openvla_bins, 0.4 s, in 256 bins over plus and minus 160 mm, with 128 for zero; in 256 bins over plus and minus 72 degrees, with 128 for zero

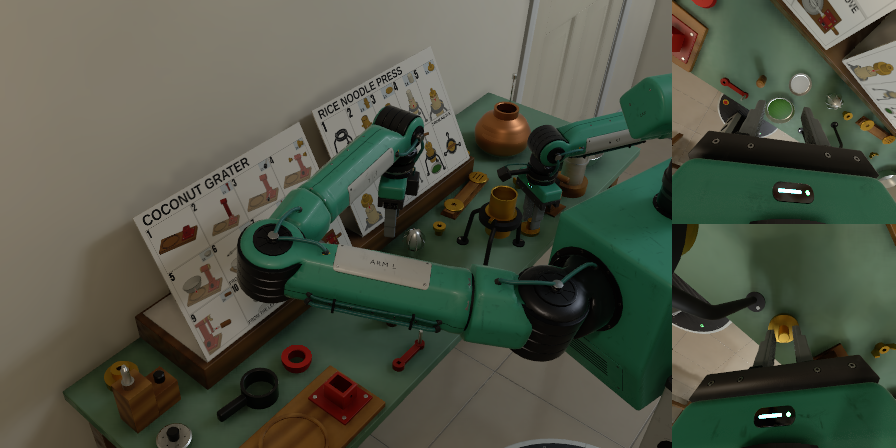R 460 -10 1726, -1 78 63, -34 -60 73, 25. L 109 -6 1424, 0 77 64, 19 -62 76, 53. Base. Camera 1111, 0 -78 -63

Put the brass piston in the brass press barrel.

128 125 125 128 128 128 18 128 128 128 128 128 128 124 128 128 128
